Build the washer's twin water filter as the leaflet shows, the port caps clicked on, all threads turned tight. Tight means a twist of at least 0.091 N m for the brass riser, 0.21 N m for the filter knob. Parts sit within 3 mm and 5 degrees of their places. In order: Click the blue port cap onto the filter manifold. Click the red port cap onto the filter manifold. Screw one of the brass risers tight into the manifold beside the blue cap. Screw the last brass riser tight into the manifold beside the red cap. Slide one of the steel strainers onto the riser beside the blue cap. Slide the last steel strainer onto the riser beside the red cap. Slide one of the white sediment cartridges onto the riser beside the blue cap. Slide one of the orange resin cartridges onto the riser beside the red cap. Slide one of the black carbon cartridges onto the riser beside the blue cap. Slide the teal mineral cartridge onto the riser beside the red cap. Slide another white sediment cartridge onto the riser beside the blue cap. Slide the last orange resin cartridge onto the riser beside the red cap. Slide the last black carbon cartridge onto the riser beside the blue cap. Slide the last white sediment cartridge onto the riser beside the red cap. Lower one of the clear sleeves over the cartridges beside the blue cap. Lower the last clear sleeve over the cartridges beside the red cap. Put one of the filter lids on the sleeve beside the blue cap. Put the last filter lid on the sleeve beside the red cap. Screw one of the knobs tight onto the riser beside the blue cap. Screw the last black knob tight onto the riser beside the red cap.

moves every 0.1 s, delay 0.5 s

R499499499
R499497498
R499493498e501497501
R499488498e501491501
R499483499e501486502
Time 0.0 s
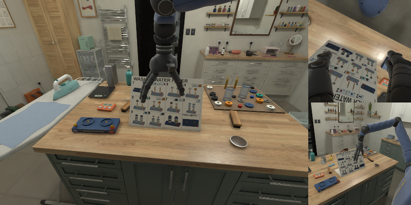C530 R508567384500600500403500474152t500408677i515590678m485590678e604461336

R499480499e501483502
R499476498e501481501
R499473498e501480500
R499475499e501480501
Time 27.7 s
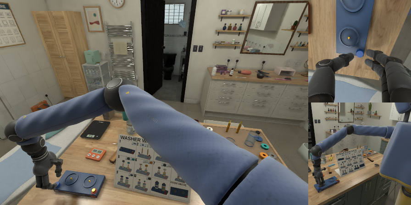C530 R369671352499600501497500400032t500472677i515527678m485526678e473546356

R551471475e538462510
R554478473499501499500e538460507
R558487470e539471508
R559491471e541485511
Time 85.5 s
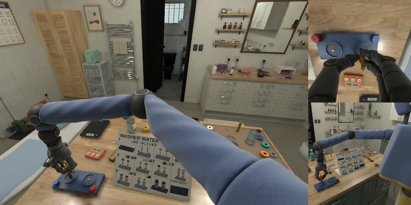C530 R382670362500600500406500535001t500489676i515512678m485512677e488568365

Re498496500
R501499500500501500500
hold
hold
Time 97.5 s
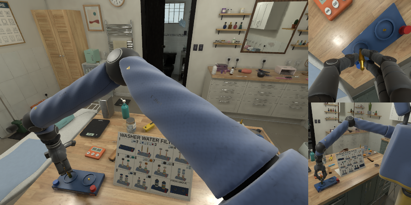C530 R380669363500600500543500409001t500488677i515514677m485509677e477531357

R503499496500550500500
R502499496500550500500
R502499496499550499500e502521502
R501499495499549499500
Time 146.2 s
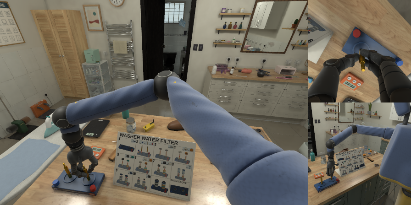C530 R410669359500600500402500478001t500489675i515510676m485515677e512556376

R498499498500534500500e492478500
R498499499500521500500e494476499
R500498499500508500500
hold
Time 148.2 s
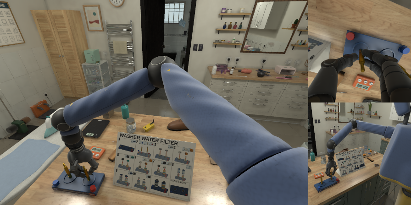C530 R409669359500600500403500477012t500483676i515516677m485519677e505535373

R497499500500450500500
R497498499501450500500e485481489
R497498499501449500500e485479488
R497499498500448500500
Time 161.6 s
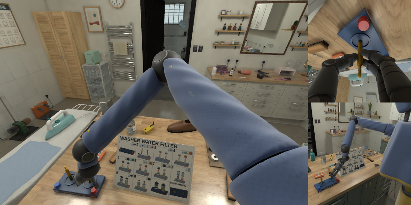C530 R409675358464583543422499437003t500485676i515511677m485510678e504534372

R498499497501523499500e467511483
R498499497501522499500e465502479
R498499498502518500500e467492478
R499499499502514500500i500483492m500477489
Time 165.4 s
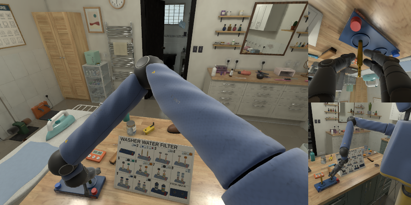C530 R409677358471583548415501447020t500478676i515520678m485522678e501536371

Rt500504500i500495500m500494500
Rt500501500i500495500m500494499
Rt500504498i500496498m500495498
Rt500516493i500489495m500488494
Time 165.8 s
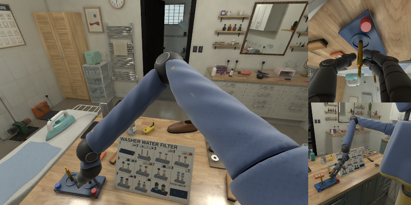C530 R409676358457583536437501422013t500481676i515517678m485517678e516532376

R499499499500501500500t500526487i500482491m500481491
R499499498500505500500t500528485i500480490m500478489
R499499497501510500500t500528485i500479490
R498499497501516500500e473504493
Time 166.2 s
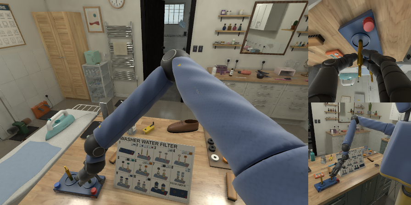C530 R409675358454583533441500419007t500483677i515513679m485513679e519532377

R498499496500520500500
R498499496501522500500e461507488
R498499496501523500500e458507485
R497499497501523499500
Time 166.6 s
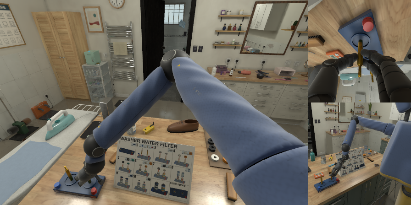C530 R409675358456583535437499422004t500485676i515512677m485511678e515533376

R497499497501522499500i500481491
R497499498501523500500
R497499498501523500500e464510483
R497499499502523499500i500483492m500476488e462502479
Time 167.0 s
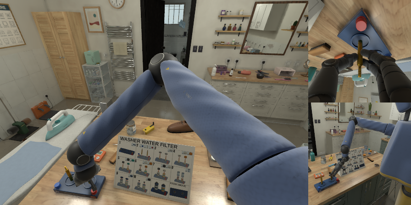C530 R409676357468583546418499443004t500485676i515511677m485512678e501536371

R497499499502522499500e460492475
R498499499501518500500e470494480
R499499500501514500500
R500499501501508500500i500486494m500474488
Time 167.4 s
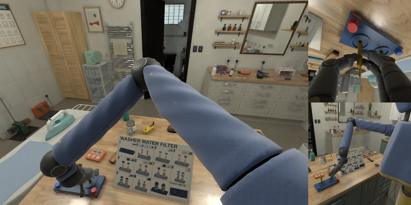C530 R409676357484583553404499473004t500485676i515510676m485513678e487539365

hold
R501499501i500489495
hold
Rt500521490i500492496m500479491
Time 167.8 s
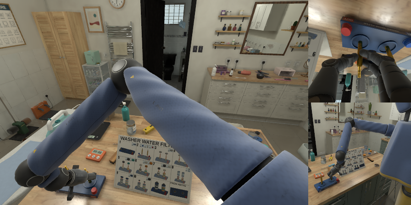C530 R409675357500583556400500501002t500485676i515507676m485514678e475537358

Rt500507497i500497499m500493498
Rt500499500i500501500m500501500
Rt500498500i500502500m500502500
Rt500497500i500504500m500503500
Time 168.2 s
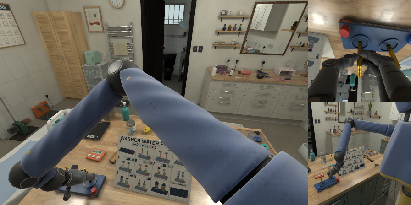C530 R408675357503583556400500506003t500485676i515506676m485515679e474537357

Rt500496500i500505501m500503500
Rt500491500i500515502m500507499
Rt500493500i500518502
Rt500496501i500512502
Ri500504501m500501500
R500497499
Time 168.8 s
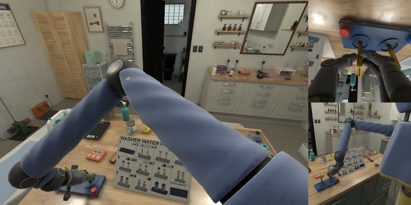C530 R408675357503583556400500506011t500481676i515510676m485519679e474537357

R500491500496500500500
R500485501492500500500e521488513
R500477502488500501500e525471511
R500472503485500501500e531466512
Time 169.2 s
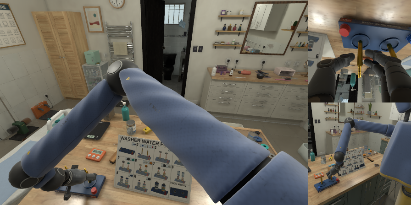C530 R409675357503583556400500506026t500475677i515524678m485524678e474537356

R500469502483500501500e538477517
R499470502484500502500e538487518
R499482502490500501500
hold
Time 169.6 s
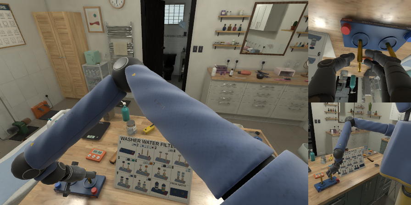C530 R408670358503588547400500506026t500475677i515523678m485523678e480531360

R499499498499500500500
hold
hold
hold
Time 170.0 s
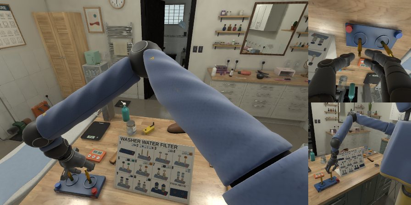C530 R408660358502596529400500506026t500475677i515523678m485523678e493523365

Rt500497501i500503501m500504501
Rt500481505i500519505m500519505
Rt500462506i500543506m500540506
Rt500447501i500552501m500556500
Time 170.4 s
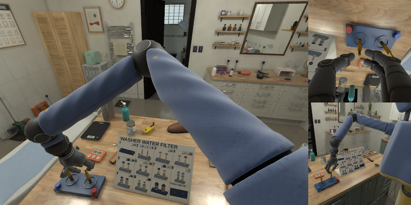C530 R408660358502596528400500506026t500475677i515523678m485523678e494523366

Rt500455496i500547495m500544496
Ri500529494m500529494
Rt500484495m500513496
hold
hold
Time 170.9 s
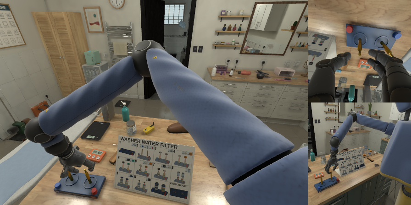C530 R408660358502596528400500506082t500448683i515553684m485551684e494523366

R502487499t500509500i500492500m500492500
R505474500t500513500i500488500m500488500
R515463502500499500500i500490499m500489499
R527456505500497500500t500508499i500491499m500490499e535467504
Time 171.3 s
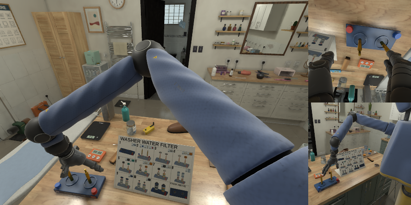C530 R408660358502596528400500506152t500409678i515590679m485589679e494523366

R539455508500496500500t500507499i500490499m500489499e546464506
R546457509500495500500t500507500i500489500m500488500e555468507
R551461511500495499500t500507500i500488500m500488500e561473507
R554466512500495499500t500507500i500488500m500487500e564477505
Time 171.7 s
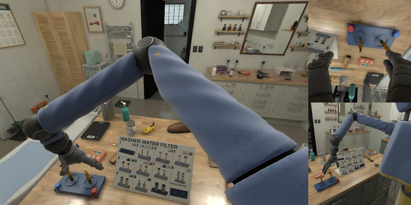C530 R410653358502596528400500506140t500418677i515580679m485580679e499517366

R556468512499495499500t500508500i500488500m500488500e567478502
R556470511499495499500t500508500i500488500m500488500e568481499
R556471511500495499500t500509500i500488500m500488497e569485497
R557472511499495499500t500509500i500488495m500488492e572488494
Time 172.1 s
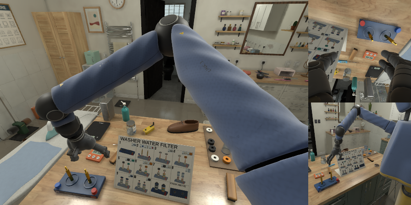C530 R427634362499596528400499499118t500426677i515568678m485566678e522501369

R558476512498495499500t500510500i500488489m500487486e574492491
R560480513497495498500t500510500i500487483m500489486e576498488
R560483513496494498500t500510499i500496493m500496493e575503485
R561487513496494498500t500511491i500497493m500498496e574507482
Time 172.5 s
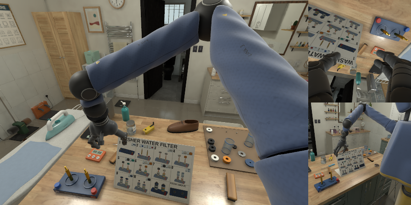C530 R452620368497596528400499490094t500436677i515553678m485551678e553492369

R562491513496494498500t500512486i500498497e572510480
R561495513496494498500t500511486i500501500m500501500e568514478
R561497513496494498500t500510497i500496497m500496498e564517477
R562501513496495498500t500497504i500499499m500500499e560520476
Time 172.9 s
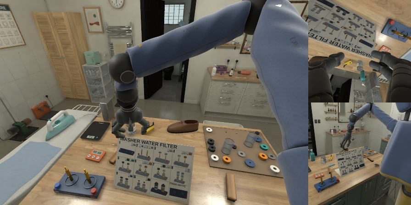C530 R478610374495597524402499482065t500448677i515536664m485535663e586490364

R562504513497495498500t500499499e556521474
R561507513497494498500t500502495i500499499m500499499e550522474
R561510513497494497500t500509495i500494498m500494498e545523475
R560512512497494497500t500500497i500501500m500501500e541524475
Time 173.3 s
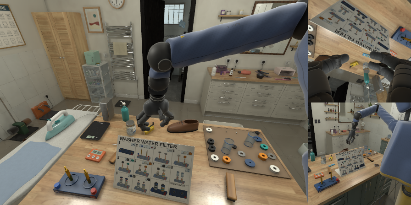C530 R505607380494598518404499472049t500463662i515535662m485535661e616495354

R560514512497494497500t500498498e537524476
R559515513497494497500e532523478
R559518513497494497500e528523479
R559520512497494497500e525523481
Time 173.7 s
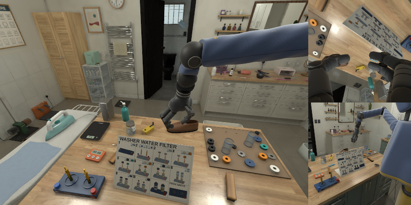C530 R533611387494599511407499463045t500465661i515533660m485533659e639504342

R558520512497494497500e521521483
R558521512498494496500e518519485
R558523512499495497500e518521484
R558523512500495498500e518521483
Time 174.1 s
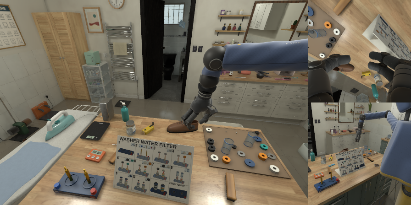C530 R559618393496600505411499454046t500465659i515534660m485534660e654514332

R557524511500495498500e516521483
R556525512501495498500e514520485
R555528512501494498500e512519487
R554530511501494499500e510516490
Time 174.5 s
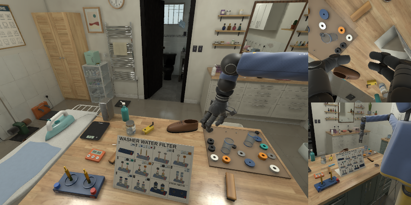C530 R585628399499600500416499446046t500465659i515534660m485534660e663523324

R552532511501495499500e507516493
R550536511502496498500e504513496
R546541510502496498500
R542543509501495499500
